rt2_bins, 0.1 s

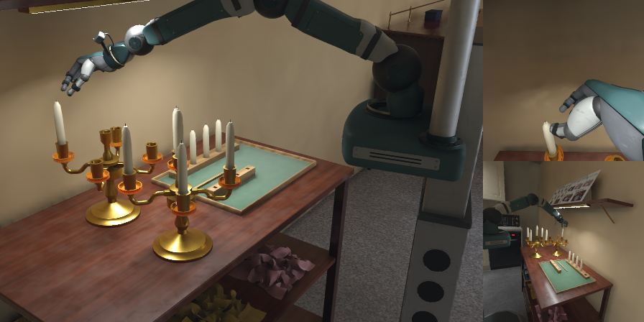R 873 194 1123, 40 59 -70, 85 -52 4, 16, tips 15 25 125, 15 68 126, 6 43 74. Base. Camera -34 1277 1503, 33 -86 -40, -93 -36 2

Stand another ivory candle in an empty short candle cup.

0 118 109 122 119 132 129 212 128 128 128 128 128 128 128 128 128 128 128 128
